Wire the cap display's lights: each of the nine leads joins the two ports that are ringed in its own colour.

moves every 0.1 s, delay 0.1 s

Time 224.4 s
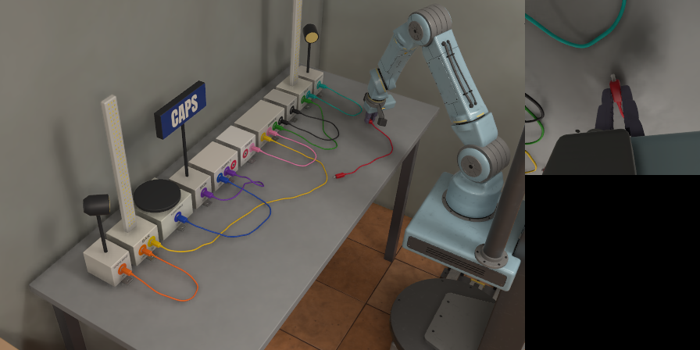C540 R590817706490597521591501541011e613699654

R465477472500492500500
R461481469500492500500
R458488467500492500500
R459494466501492500500
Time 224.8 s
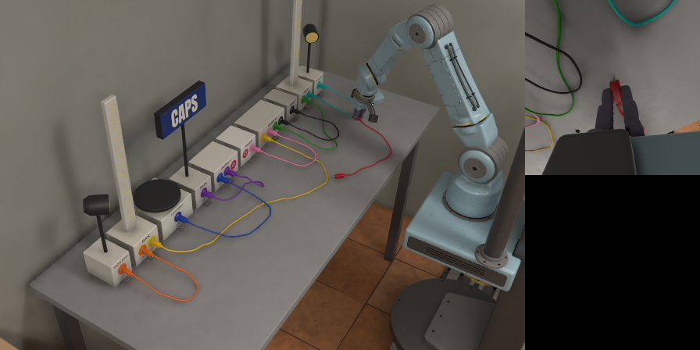C540 R576808694488597520586500551011e609694640

R458498466500493500500
R457500465500493500500
R457501466500492500500
R458500466500492501500
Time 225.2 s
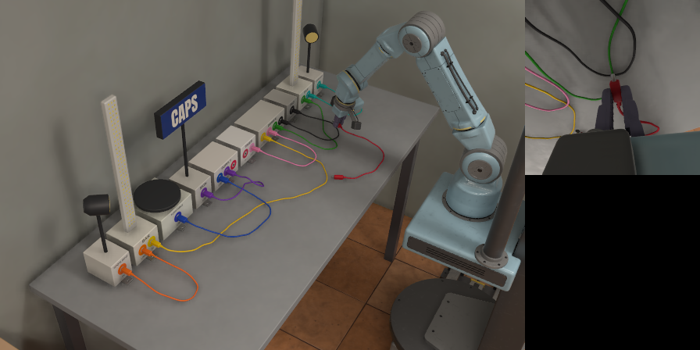C540 R557806680486597519580500560011e601695630

R458500465500493501500e481508477
R458500465500493500500e480510476
R457501465500493500500
R458500466500493501500
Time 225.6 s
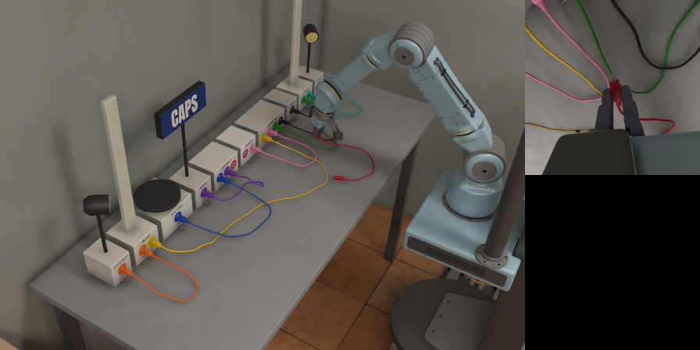C540 R539806665484597517572500569011e593698620

R458500466500492501500
R458500466500492500500
R459501466500493500500
R459500466500493500500
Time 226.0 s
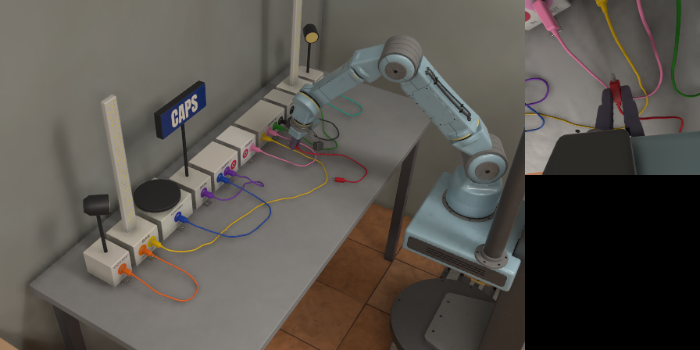C540 R518806648481597515563500578011e583706610

R459501467500493501500
R458502469500493501500
R458506473500495500500
R460510479500496500500
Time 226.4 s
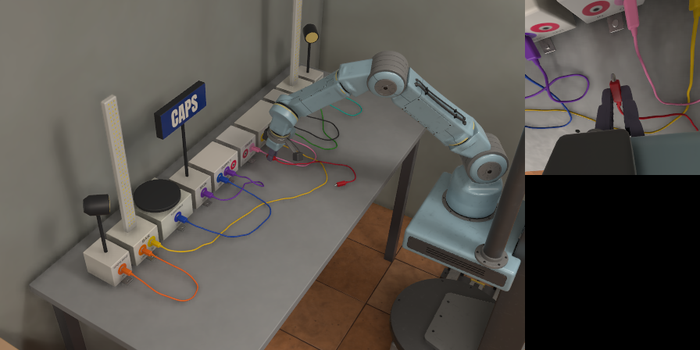C540 R500807634480597513555500584011e574715604

R465514486
R471513494
R478509501
R485504504
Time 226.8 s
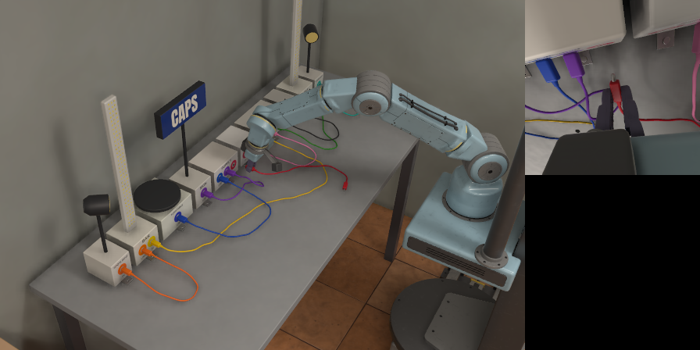C540 R487812629480597513553500585011e568725603

R493500503
R498500501
hold
hold
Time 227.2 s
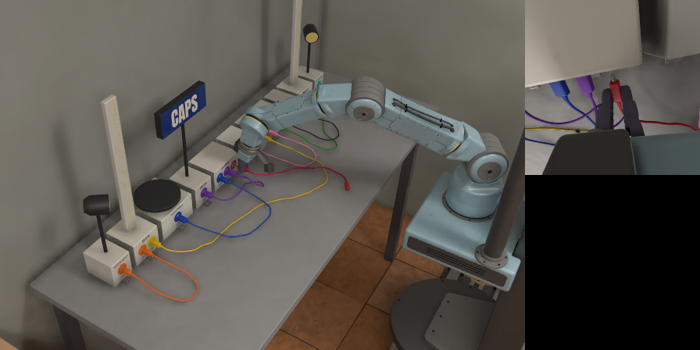C540 R482813630479597513553500585011e565730605

hold
hold
hold
hold
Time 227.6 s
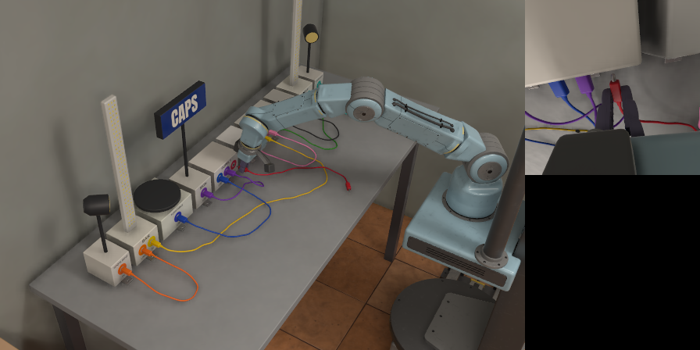C540 R483813630479597513553500585011e565730605

hold
hold
hold
R499500501
R498500502
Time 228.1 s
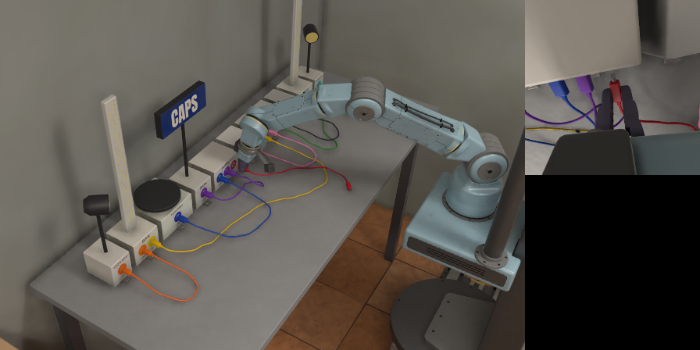C540 R483813630479597513553500585011e565729605

R497500502
R497500502
R497500502
R497500502
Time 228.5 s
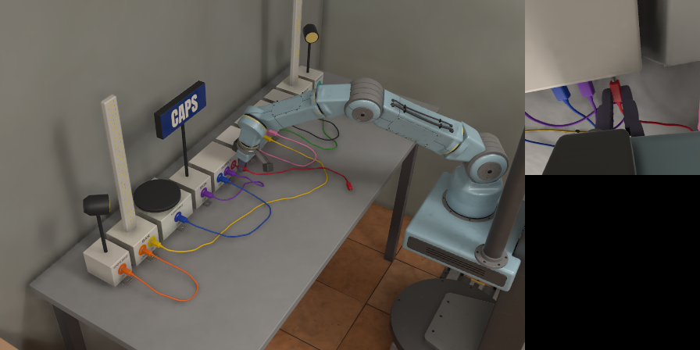C540 R481813631479597513553500585011e564731605

R497500502
R497500502
R497500502
R497500502
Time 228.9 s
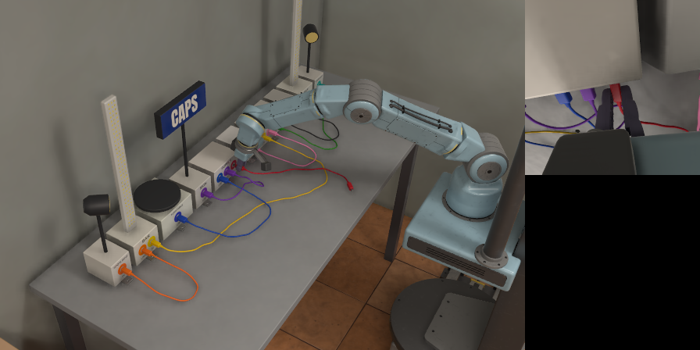C540 R480813632479597513553500585011e564733606

R496500503
R495500503
R495500503
R494500504
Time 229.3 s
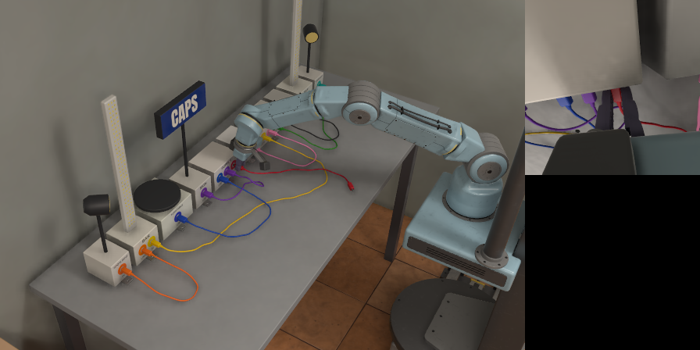C540 R479813632480597512553500585011e563734607

R493500504
R492500505
R491500506
R490500506
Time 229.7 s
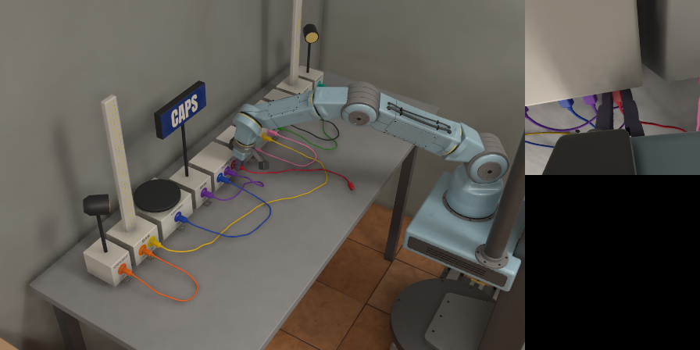C540 R479813632481597512554500584011e563735607

R491500505
hold
hold
R497500502501499501500
R500500500500500500500
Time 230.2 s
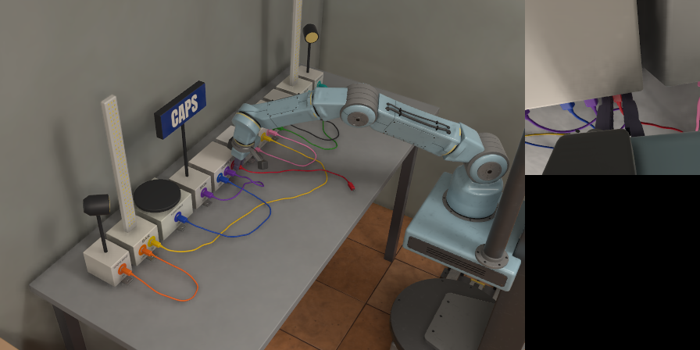C540 R478813633481597512553500585012e562736608

hold
hold
R500500500500500500510
R501500500500500500507
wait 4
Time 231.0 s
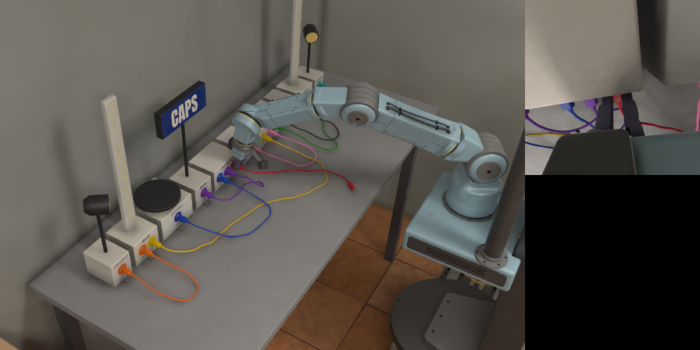C540 R478813633481597512553500585011e562735607

hold
hold
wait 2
R503493498500498500500
R505486495500495500500
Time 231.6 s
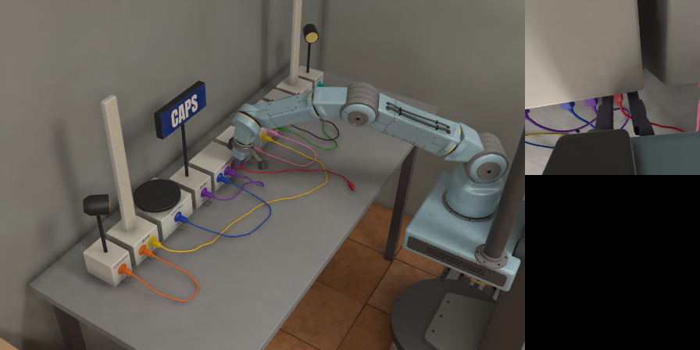C540 R478813633481597512553500585019e562735607

R508484493500490500500
R510487492500485500500
R514489492500482500500
R516489492501481500500
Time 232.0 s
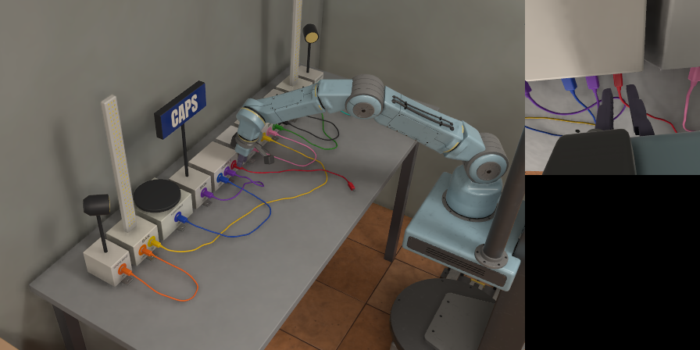C540 R482807630479597508537500593019e568725608

R518492494501481500500
R521496495500481500500
R524499497500481500500
R526501497500481500500
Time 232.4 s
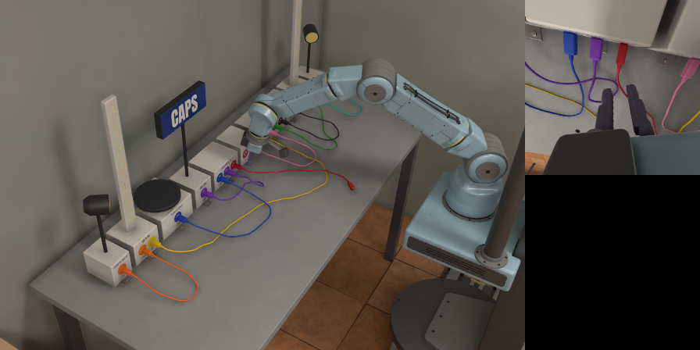C540 R491804627477597502509500600019e575715612

R527501497500481500500
R526501498500481500500
R526501498500481500500
R527502498500481500500
